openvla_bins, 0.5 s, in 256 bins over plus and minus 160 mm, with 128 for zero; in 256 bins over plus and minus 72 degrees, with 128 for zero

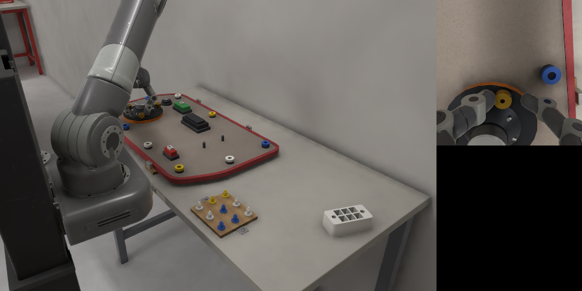R -306 -133 1445, 2 87 49, -93 20 -32, 33, tips 0 -30 176, 30 125 157, 0 26 178, -30 123 159. Base. Camera 1516, -2 -87 -48

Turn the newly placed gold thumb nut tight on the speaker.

108 135 117 128 128 128 54 128 131 127 128 128 128 128 128 128 128 128 128 128 128 128
